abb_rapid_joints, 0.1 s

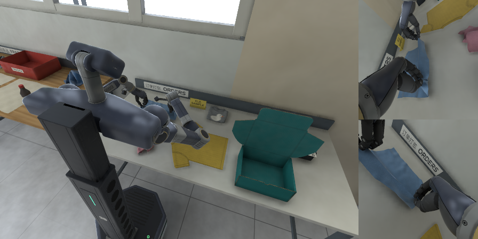R joints 38 56 -74 96 37 -73 30, 553 -104 89, 3 1 -100, 95 31 4, 0, tips 15 41 123, 21 54 124, 4 57 124, -13 52 121, -28 54 109. L joints 40 59 -66 81 79 -75 -40, 535 117 89, 1 -3 -100, -36 93 -4, 0, tips 15 -41 123, 21 -54 125, 4 -55 124, -12 -50 122, -28 -52 109. Torso joints 545. Base. Camera -417 -473 923, 72 22 -66, 33 -94 4
T_ROB_R: MoveAbsJ [38.3,56.3,-73.8,96.4,37.3,-72.7,30.2], vmax, fine, tool0;
T_ROB_R: g_MoveTo 0.0;
T_ROB_R: Set_thumb [14.9,40.9,122.8];
T_ROB_R: Set_index [21.1,53.7,124.5];
T_ROB_R: Set_middle [4.2,56.5,124.5];
T_ROB_R: Set_ring [-12.6,51.7,121.4];
T_ROB_R: Set_little [-28.1,53.9,109.1];
T_ROB_L: MoveAbsJ [40.5,58.6,-65.9,81.3,78.7,-74.9,-39.7], vmax, fine, tool0;
T_ROB_L: g_MoveTo 0.0;
T_ROB_L: Set_thumb [15.2,-40.5,122.8];
T_ROB_L: Set_index [21.3,-54.2,125.1];
T_ROB_L: Set_middle [4.1,-55.0,124.5];
T_ROB_L: Set_ring [-12.3,-50.5,121.7];
T_ROB_L: Set_little [-27.5,-51.9,109.5];
Set_torso [545.4];
Set_base [0.0,0.0,0.0];

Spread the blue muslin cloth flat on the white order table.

T_ROB_R: MoveAbsJ [40.7,53.2,-76.2,99.4,34.8,-73.0,30.8], vmax, fine, tool0;
T_ROB_R: g_MoveTo 0.1;
T_ROB_R: Set_thumb [15.8,43.1,122.3];
T_ROB_R: Set_index [20.9,51.0,123.4];
T_ROB_R: Set_middle [4.2,55.5,124.5];
T_ROB_R: Set_ring [-12.6,50.7,121.4];
T_ROB_R: Set_little [-27.0,52.9,109.1];
T_ROB_L: MoveAbsJ [42.2,56.1,-67.5,83.5,78.1,-75.7,-41.7], vmax, fine, tool0;
T_ROB_L: Set_thumb [15.4,-43.7,121.6];
T_ROB_L: Set_index [21.0,-51.1,124.0];
T_ROB_L: Set_middle [4.2,-53.8,124.7];
T_ROB_L: Set_ring [-12.4,-50.4,121.8];
T_ROB_L: Set_little [-27.4,-52.7,109.5];
Set_base [0.2,0.0,0.0];
